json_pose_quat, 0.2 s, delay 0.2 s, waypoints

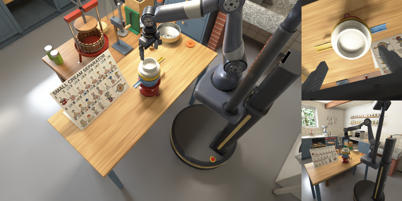R 443 242 347, 0 1 -100, 1 100 1, 102. Base. Camera -66 838 1155, 33 -39 -86, -76 -65 1
{"arm": {"position": [0.443, 0.242, 0.347], "rotation": [0.000, 0.004, 1.000, 0.004], "gripper": 0.102}, "base": [0.000, 0.000, 0.000]}

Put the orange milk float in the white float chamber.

{"arm": {"position": [0.444, 0.234, 0.345], "rotation": [0.004, 0.008, 1.000, 0.002]}, "base": [0.000, -0.001, 0.000]}
